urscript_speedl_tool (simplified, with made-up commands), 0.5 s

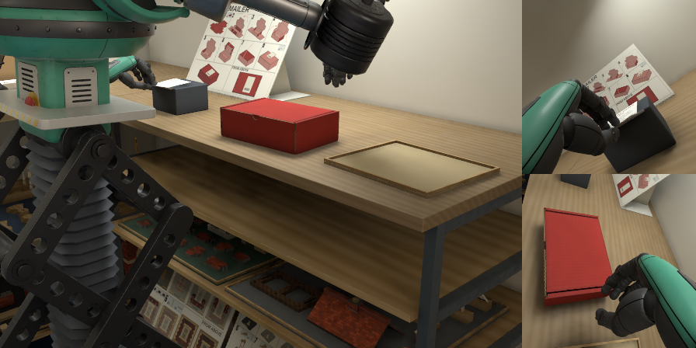R 150 228 1285, -16 98 -9, -21 6 98, 21, tips 15 29 124, 21 64 125, 4 65 125, -13 65 122, -27 68 109. L -303 299 1645, 59 61 52, -46 79 -40, 0, tips 15 -40 123, 22 -53 125, 4 -54 125, -13 -51 122, -27 -50 109. Base. Camera 1205, 0 32 95, 100 1 0

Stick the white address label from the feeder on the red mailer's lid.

right: speedl(in_tool([0.000, 0.000, 0.000, 0.00, 0.00, 0.00]), a=5)
right: rq_move(198)
right: set_thumb([0.000, 0.000, 0.000])
right: set_index([0.000, 0.000, 0.000])
right: set_middle([0.000, 0.000, 0.000])
right: set_ring([0.000, 0.000, 0.000])
right: set_little([0.000, 0.000, 0.000])
left: speedl(in_tool([0.003, -0.051, -0.100, 0.00, 0.00, 0.00]), a=5)
left: rq_move(255)
left: set_thumb([0.000, 0.000, 0.000])
left: set_index([0.000, 0.000, 0.000])
left: set_middle([0.002, 0.003, -0.002])
left: set_ring([0.000, 0.000, 0.000])
left: set_little([0.000, 0.000, 0.000])
set_base([-0.002, 0.000, 0.002])
